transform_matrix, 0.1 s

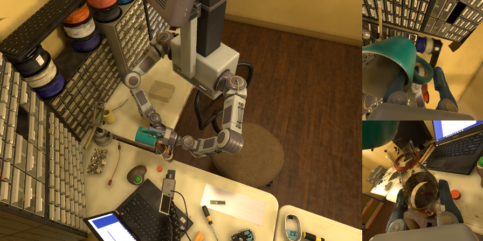R 390 86 140, 50 84 -20, 74 -54 -40, 58. L 413 52 318, 52 -83 22, -11 19 98, 41. Base. Camera 683 548 1282, -36 -39 -85, -70 71 -2
right matrix: 0.443 0.741 0.504 0.390 -0.049 -0.542 0.839 0.086 0.895 -0.397 -0.204 0.140; gripper: 0.058
left matrix: 0.848 -0.112 0.518 0.413 0.530 0.187 -0.827 0.052 -0.004 0.976 0.218 0.318; gripper: 0.041
base: 0.000 0.000 0.000

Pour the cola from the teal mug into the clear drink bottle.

right matrix: 0.443 0.741 0.504 0.390 -0.051 -0.541 0.839 0.086 0.895 -0.398 -0.202 0.140; gripper: 0.052
left matrix: 0.848 -0.100 0.521 0.415 0.530 0.166 -0.832 0.048 -0.003 0.981 0.194 0.319; gripper: 0.032
